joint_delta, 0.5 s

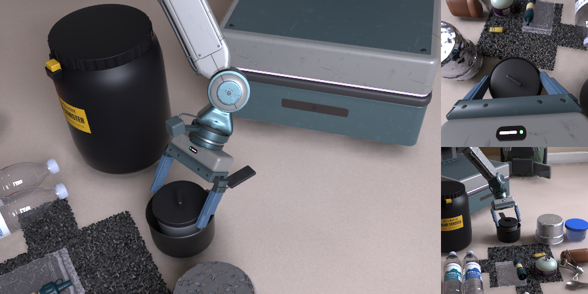R joints 51 101 33 93 11 -49 130, 557 -187 93, 55 -28 -78, -45 -89 0, 110. Torso joints 112. Camera 1109 100 833, -67 -24 -70, -30 95 -5

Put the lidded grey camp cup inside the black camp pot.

R518443509593523464495500
